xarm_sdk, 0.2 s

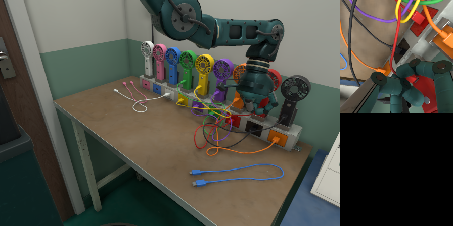R 497 -225 98, 30 -7 -95, 95 3 30, 15, tips 0 30 105, 8 5 134, -8 5 134. Base. Camera -111 -419 439, 64 58 -50, 68 -73 1
arm.set_servo_cartesian([496.7, -225.3, 98.1, 162.3, 4.4, 90.6])
arm.set_gripper_position(89)
arm.move_thumb(0.0, 29.5, 104.6)
arm.move_index(8.1, 4.7, 133.7)
arm.move_middle(-8.0, 4.6, 133.7)
base.move(0.0, 0.0, 0.0)

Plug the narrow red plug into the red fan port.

arm.set_servo_cartesian([503.4, -225.4, 99.7, 162.2, 4.4, 90.6])
arm.set_gripper_position(4)
arm.move_index(-1.0, -0.1, 126.3)
arm.move_middle(1.2, 0.3, 126.3)
